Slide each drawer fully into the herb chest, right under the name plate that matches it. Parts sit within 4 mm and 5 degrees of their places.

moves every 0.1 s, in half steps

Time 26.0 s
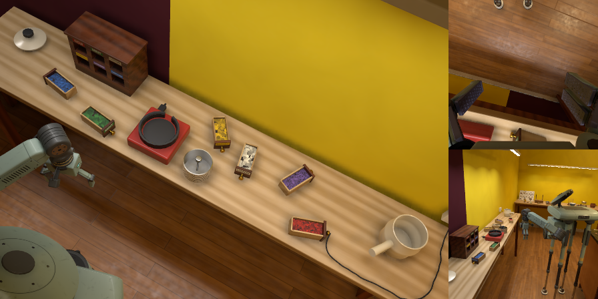C559 R414817396500600500402500518120e347787343

R500500500500500500460
R509500496500494500460
R524502493500488500460
R540502486502480499461e511486512
R553502482503472500500e515484521
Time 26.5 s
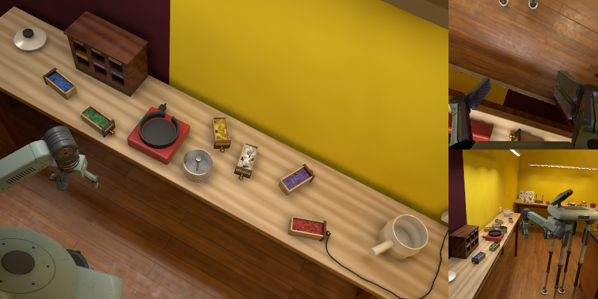C559 R420818393500600501400500507097e348785344

R565504478503464500500e520488538
R574504476502460499500e527484545
R583506475502456499500e534480552
R591506472502452499500e544472555
R598508469502448499500e555474566
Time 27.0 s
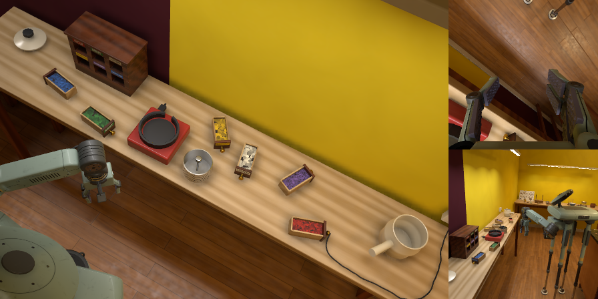C559 R441819387499600503405500468078e357779356

R599508471502446499500e565480577
R604510470502444499500e579482583
R607512470501442502500e592484587
R611512470500442500500e606490586
R615510472502440499500e617502588
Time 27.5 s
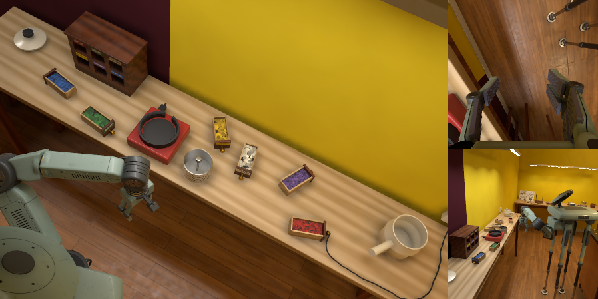C559 R470822379496600503434499425078e380774378

R613510473502440499500e624514584
R613510473502440499500e634524577
R615508475500440500500e637528564
R614506477500440500500e638530549
R613504479500442500500e630526530
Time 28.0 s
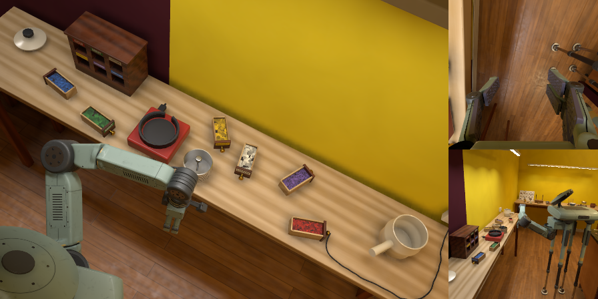C559 R500824372493600501482500402078e415779396

R611500480502442499500e620510510
R609496481502444499500e613508500
R602490484502448499500e601498489
R596488486500450500500e596506486
R592482488499452498500e589506480
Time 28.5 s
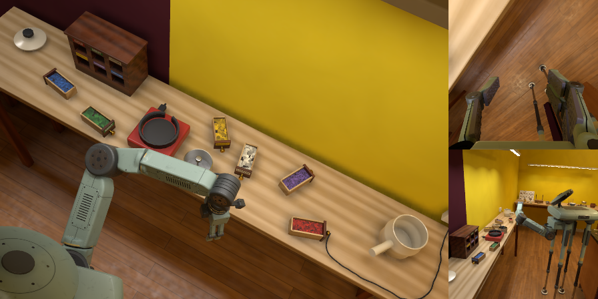C559 R527822366492600498530500405078e445780395

R582482491500458497500e574500476
R571478493502464499500
R560476494502470499500
R549478497500476497500
R532484500500484497500
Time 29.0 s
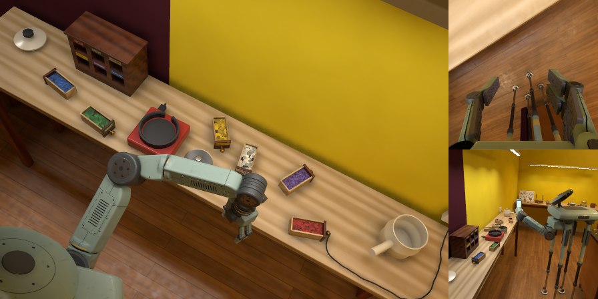C559 R542816364493600496554500416078e462779388

R513492501
hold
hold
hold
B502498500
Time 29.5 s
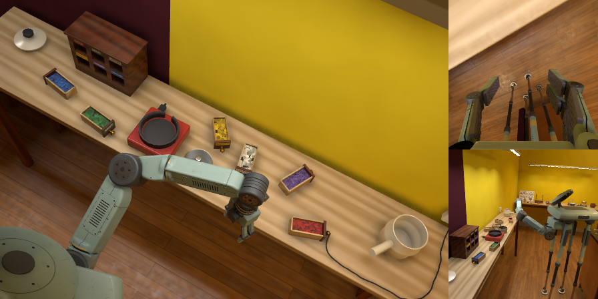C559 R544815364494600496557500418078e463778387

B507493500
B515486500
B522478500
B529472500
B534466500
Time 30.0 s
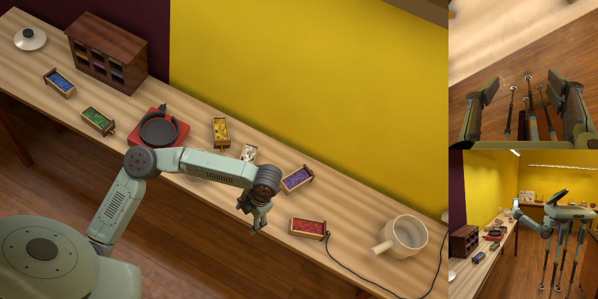C559 R556815372495600496557500418078e472778394

B539462500
B541460500
B541460500
B541460500
B541460500
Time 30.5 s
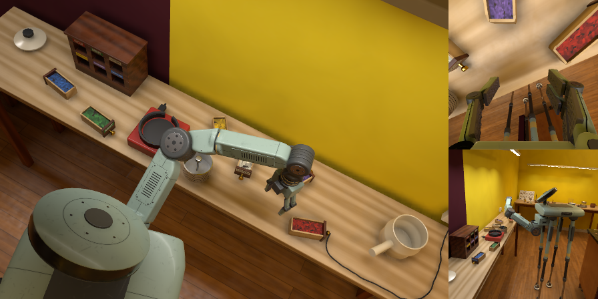C559 R578815388495600496557500418078e497778411

B537463499
B532468500
B527474500
B521480500
B514487500
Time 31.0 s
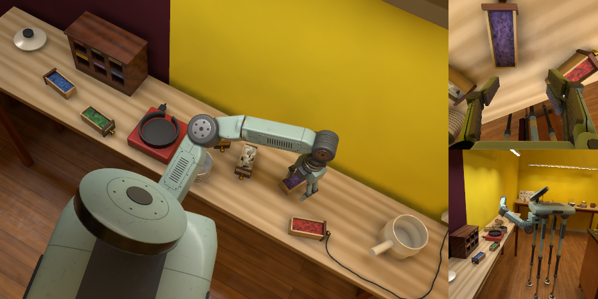C559 R598816402494600496557500418078e516778424

B506494500
hold
hold
hold
hold
hold
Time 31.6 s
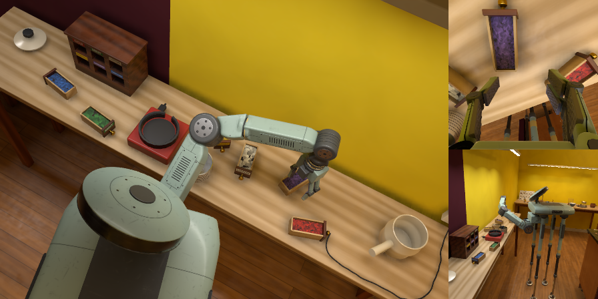C559 R599816402494600496557500418078e517778426

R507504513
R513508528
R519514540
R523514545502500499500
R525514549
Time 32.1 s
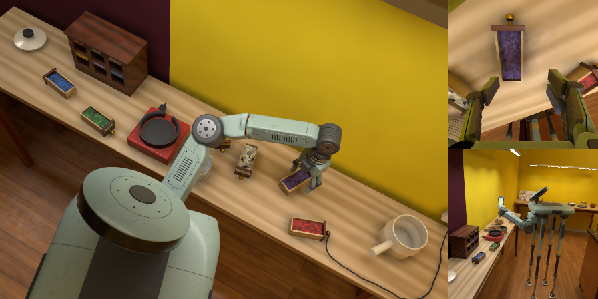C559 R602818410494600496557500418078e520780426

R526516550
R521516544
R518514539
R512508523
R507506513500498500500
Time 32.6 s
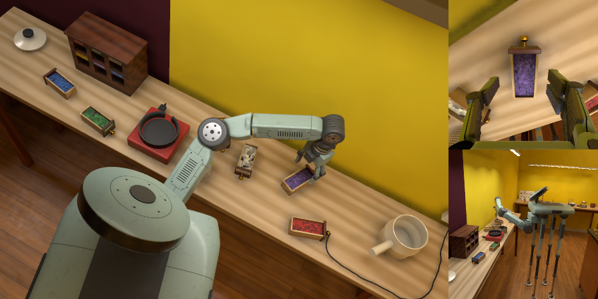C559 R608821421495600496557500418078e524784426

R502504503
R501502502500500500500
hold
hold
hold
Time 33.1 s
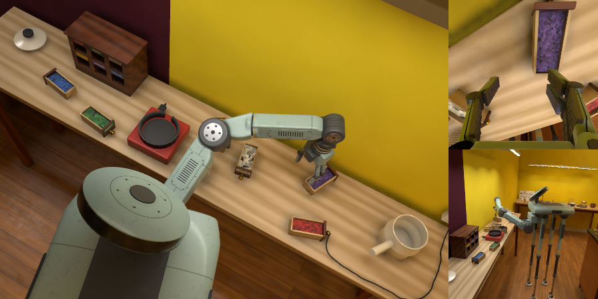C559 R608822421494600496557500418078e524784426

R507500500
R520500500
R540500501498498501500
R557502504
R561514506500498500500
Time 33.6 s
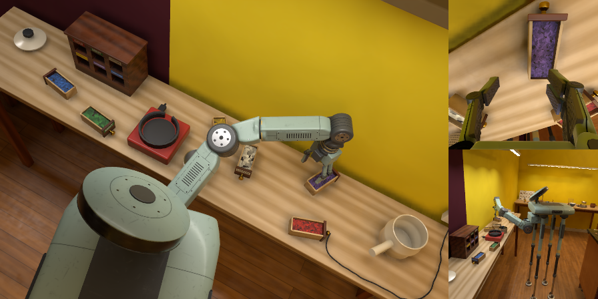C559 R616822422494600495558499418078e533786420

R552526504502498499500
R531542502
R513552501
R504550502
R500536503500500500466
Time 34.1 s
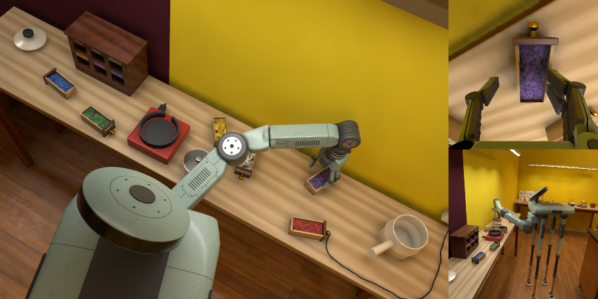C559 R623831422495600495558499419079e539791418

R497534507
R496534508
R496530508505498506500
hold
R497526510
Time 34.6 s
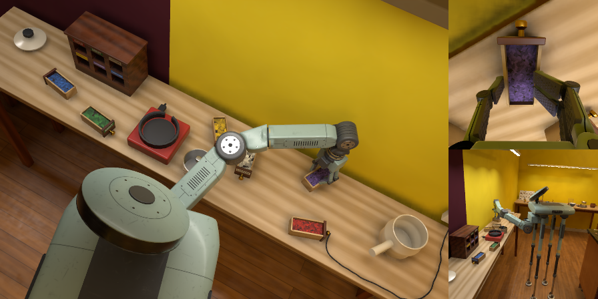C559 R623832421497600494558497419059e538792419

R497526510
hold
hold
hold
hold
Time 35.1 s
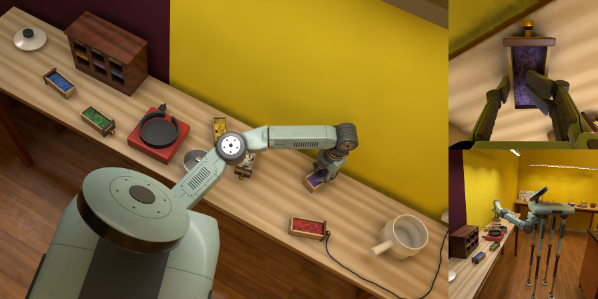C559 R623834422495600496559500419039e538792419

hold
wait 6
R500498500500500500540
R500488500500500500540
R500466500500500500539
R500450500
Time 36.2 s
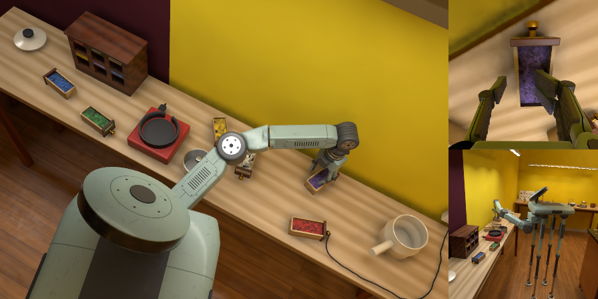C559 R623832422495600496559500419060e539791418

R500454500
R500472500
R500488500
hold
hold
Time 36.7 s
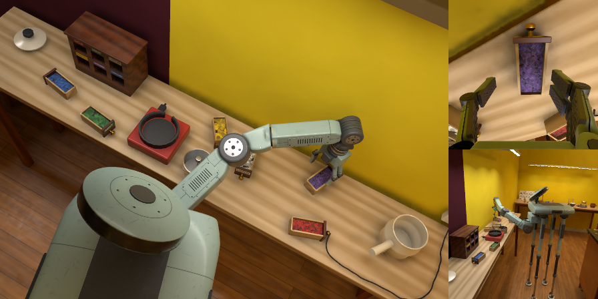C559 R623825422495600496559500419087e540788415

hold
R505510494501498502496
R512520486501496502500
R513538483500496500500
R509546489500496500500
R504540495
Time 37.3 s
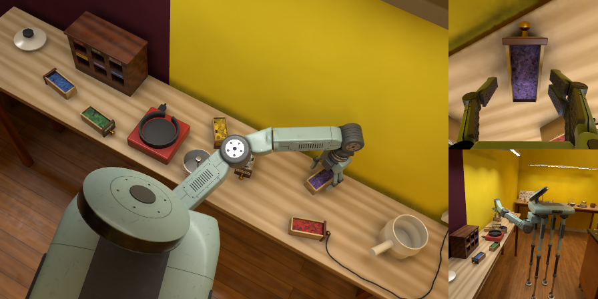C559 R625832419494600496561501421083e541791416

R503524498500500500460
R500512500
R500506500
hold
R500502500
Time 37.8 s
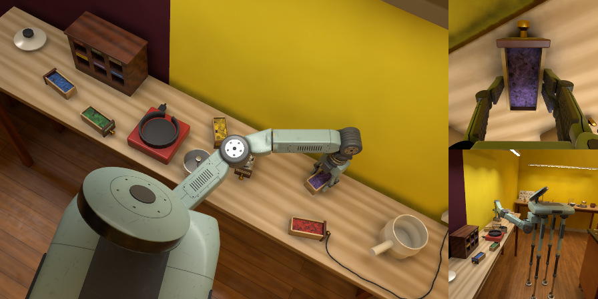C559 R626835419494600496561501421056e541793417

hold
hold
hold
R495500496
R487498489
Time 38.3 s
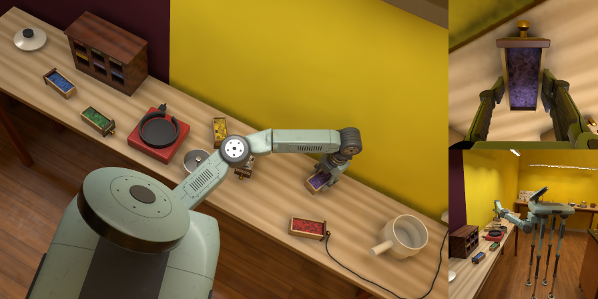C559 R625835419494600496561501421053e541793417

R473498480
R466498473
R467498474
R474500481
R485502489
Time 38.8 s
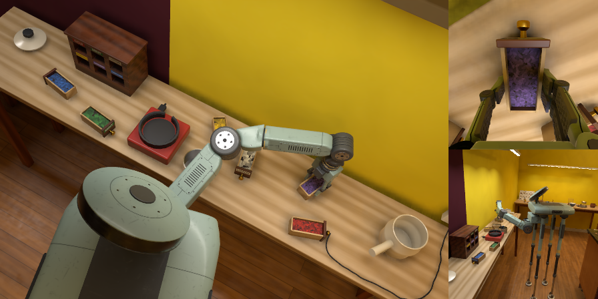C559 R618835413494600496561501421053e533790423

hold
hold
R502500499500500500517
hold
hold
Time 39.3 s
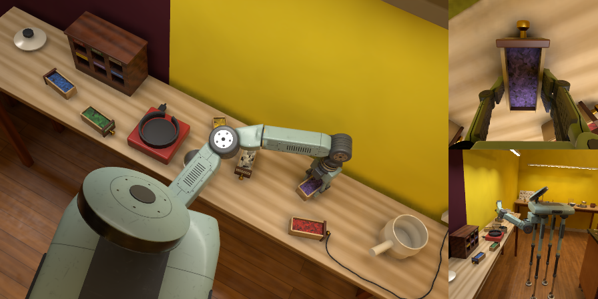C559 R617835413494600496561501421057e532790423

hold
hold
hold
R501502502
R506502505
